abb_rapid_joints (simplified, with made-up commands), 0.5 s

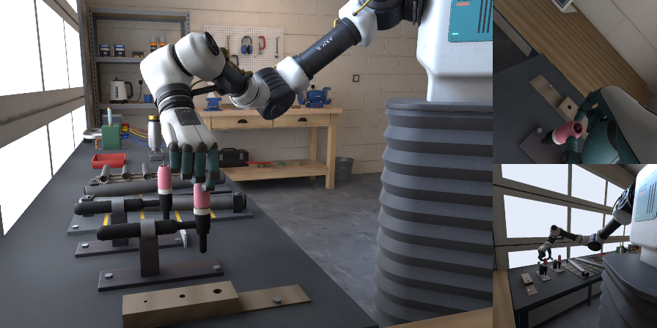R joints 21 45 87 74 -85 -51, 474 -416 143, 1 0 -100, 61 79 0, 12, tips 18 28 107, 18 64 109, 6 45 63, -10 43 56, -22 41 51. Torso joints 447. Base. Camera 1029 -102 320, -90 -38 -20, -38 92 0
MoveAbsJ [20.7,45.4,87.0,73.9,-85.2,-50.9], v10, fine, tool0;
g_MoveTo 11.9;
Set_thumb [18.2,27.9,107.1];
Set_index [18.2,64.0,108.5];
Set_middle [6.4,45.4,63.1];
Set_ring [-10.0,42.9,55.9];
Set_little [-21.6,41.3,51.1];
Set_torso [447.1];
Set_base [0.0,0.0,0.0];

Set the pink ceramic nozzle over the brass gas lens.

MoveAbsJ [11.7,48.4,97.2,66.1,-72.7,-26.9], v100, fine, tool0;
g_MoveTo 0.0;
Set_thumb [18.6,36.6,103.1];
Set_index [19.3,54.4,103.9];
Set_middle [6.4,45.4,63.2];
Set_ring [-10.1,43.2,55.7];
Set_little [-21.5,42.2,51.1];
